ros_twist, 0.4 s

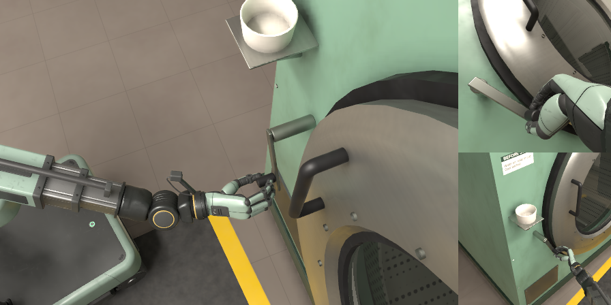R 638 -380 753, 96 15 -22, 22 -91 34, 20, tips 15 30 124, 21 65 124, 3 65 124, -12 61 122. Camera 385 -681 1733, 21 37 -90, 84 -54 -3

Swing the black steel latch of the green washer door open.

twist: {linear: {x: 0.016, y: 0.080, z: -0.016}, angular: {x: 0.69, y: -0.11, z: -0.01}}
gripper: {position: 0.005}
thumb: {thumb_x: 0.000, thumb_y: 0.000, thumb_z: 0.000}
index: {index_x: 0.000, index_y: 0.000, index_z: 0.000}
middle: {middle_x: 0.000, middle_y: 0.000, middle_z: 0.000}
ring: {ring_x: 0.000, ring_y: 0.000, ring_z: 0.000}
